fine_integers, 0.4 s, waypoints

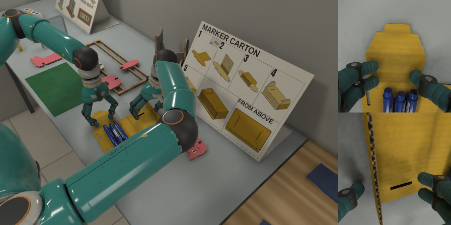R 556 33 30, -21 26 -94, -96 12 25, 70, tips 0 -49 146, 12 38 147, -12 39 147. L 431 118 20, -3 -12 -99, 98 -18 -1, 39, tips 0 28 145, 12 -29 145, -12 -28 147. Base. Camera 158 -535 712, 47 52 -71, 74 -68 -1
55598,3301,2991,-20083,23394,5325,7014,0,-4880,14609,1151,3777,14675,-1151,3911,14693,43089,11770,1953,23606,19598,-1569,3900,0,2772,14476,1151,-2867,14513,-1152,-2809,14695,0,0,0

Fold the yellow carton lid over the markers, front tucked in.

54866,3480,3962,-20097,23404,5353,5932,0,-4440,14613,1152,3477,14676,-1151,3561,14696,43039,11795,723,23626,19613,-1709,4126,0,3072,14575,1151,-2766,14817,-1152,-2791,14722,9,-5,-2
